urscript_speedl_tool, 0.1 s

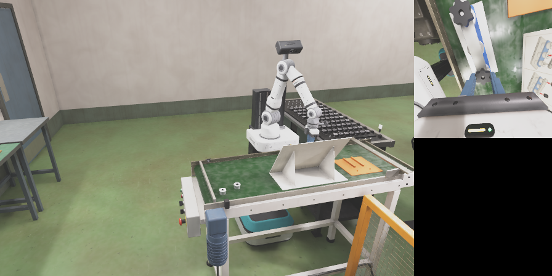R 680 830 1708, -1 100 0, 10 0 -99, 33. Base. Camera 932, -1 41 91, 100 3 0

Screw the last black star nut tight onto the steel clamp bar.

speedl(in_tool([0.000, 0.000, 0.000, 0.01, 0.00, 2.07]), a=5)
rq_move(192)
set_base([0.000, 0.000, 0.00])
